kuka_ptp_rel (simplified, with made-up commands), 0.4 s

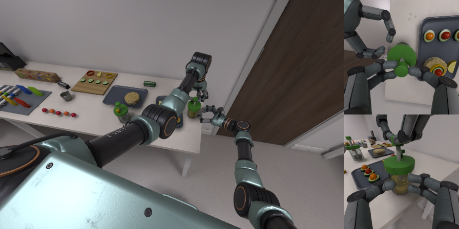R joints 25 -7 57 72 -62 -1, 634 31 74, 39 89 -24, 92 -40 0, 22, tips 0 -20 129, 12 19 130, -12 19 130. L joints 54 -16 50 -8 -103 -65, 650 79 136, 1 -3 -100, -25 97 -3, 19, tips 0 20 128, 12 -16 129, -12 -16 129. Torso joints 731. Base. Head 20 53. Camera 126 25 684, 56 21 -80, 34 -94 0

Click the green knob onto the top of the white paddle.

R: PTP_REL {A1 -0.07, A2 0.02, A3 0.05, A4 0.04, A5 -0.01, A6 -0.05}
R: GRIP(21.5)
L: PTP_REL {A1 -0.25, A2 -0.05, A3 0.37, A4 -0.11, A5 -0.11, A6 -0.04}
L: GRIP(28.1)
L: SET_thumb({thumb_x 0.0, thumb_y 4.4, thumb_z -0.3})
L: SET_index({index_x 0.0, index_y -3.1, index_z -0.3})
L: SET_middle({middle_x 0.0, middle_y -3.9, middle_z -0.2})
